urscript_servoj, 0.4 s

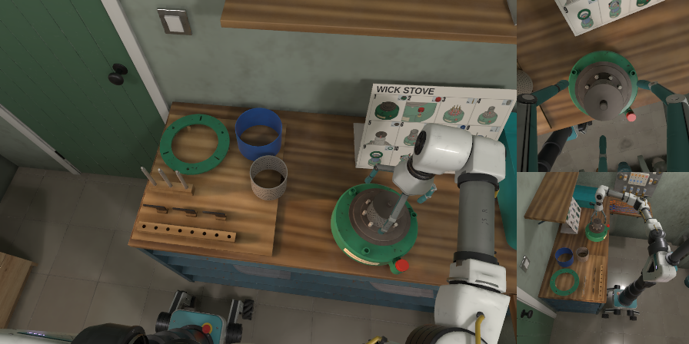R joints 74 82 -69 75 -94 94 -51, 462 -600 1069, 0 0 -100, -73 -68 0, 151, tips 0 -81 200, 70 41 200, -71 41 200. Torso joints 462. Base. Camera 109 -331 1893, 44 10 -89, 14 -99 -4
servoj([1.2940, 1.4331, -1.2040, 1.3104, -1.6374, 1.6441, -0.8827])
rq_move(35)
set_thumb([0.000, -0.081, 0.200])
set_index([0.070, 0.041, 0.200])
set_middle([-0.071, 0.041, 0.200])
set_torso([0.462])
set_base([0.000, 0.000, 0.0000])

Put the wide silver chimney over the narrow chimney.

servoj([1.3095, 1.4333, -1.1938, 1.3118, -1.6421, 1.6691, -0.8823])
rq_move(25)
set_thumb([0.000, -0.086, 0.200])
set_index([0.074, 0.043, 0.200])
set_middle([-0.075, 0.043, 0.200])
